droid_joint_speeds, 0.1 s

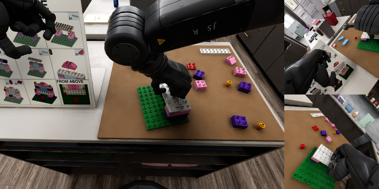R joints 135 8 -111 106 -71 104 -18, 419 -62 68, 0 0 -100, 25 -97 0, 3, tips 18 32 107, 18 56 108, 6 44 74, -10 40 66, -21 39 60. L joints 132 64 -76 121 100 -90 42, 409 223 222, 1 0 -100, -94 34 0, 21, tips 16 -22 107, 17 -72 108, 7 -44 74, -10 -41 66, -21 -39 59. Torso joints 166. Base. Head 2 42. Camera 169 5 387, 60 2 -80, 3 -100 0

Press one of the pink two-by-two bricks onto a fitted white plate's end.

[-0.03, 0.00, -0.02, 0.02, -0.03, -0.03, 0.03, 1.00, 0.000, 0.015, 0.001, 0.000, 0.000, 0.000, 0.000, 0.000, 0.000, 0.000, 0.000, 0.000, 0.000, 0.000, 0.000, 0.00, 0.00, 0.00, 0.00, 0.00, 0.00, 0.00, 0.78, 0.000, 0.000, 0.000, 0.000, 0.000, 0.000, 0.000, 0.000, 0.000, 0.000, 0.000, 0.000, 0.000, 0.000, 0.000, 0.000, 0.000, 0.000, 0.00, 0.00, 0.00]
